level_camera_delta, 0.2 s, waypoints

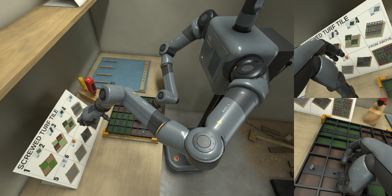R -16 811 475, -6 92 -38, -93 8 35, 7, tips 17 31 108, 26 64 109, 6 44 75, -13 40 66. L -240 607 363, -1 100 2, 99 1 14, 94, tips 17 8 123, 29 -101 125, 6 -103 125, -13 -40 67. Base. Camera 1726, 0 77 63, 100 0 0

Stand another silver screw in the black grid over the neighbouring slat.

R500501500499500500494t501506496i499487494m500500498r500500498 L500500499500500500501t500500500i500500500m500500500r500500500 B500500500
